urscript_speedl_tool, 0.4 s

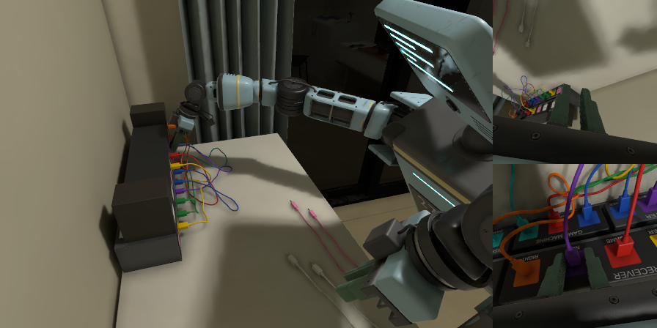R -268 517 898, -47 87 -13, 25 -1 -97, 28. L 128 341 223, -39 86 32, -63 1 -77, 14. Base. Camera 1433, -1 56 83, 100 2 0

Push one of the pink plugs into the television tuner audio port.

speedl(in_tool([0.000, 0.000, 0.000, 0.00, 0.00, 0.00]), a=5) # right
rq_move(191) # right
speedl(in_tool([0.000, 0.000, 0.000, 0.00, 0.00, 0.00]), a=5) # left
rq_move(222) # left
set_base([-0.001, 0.001, -0.002])
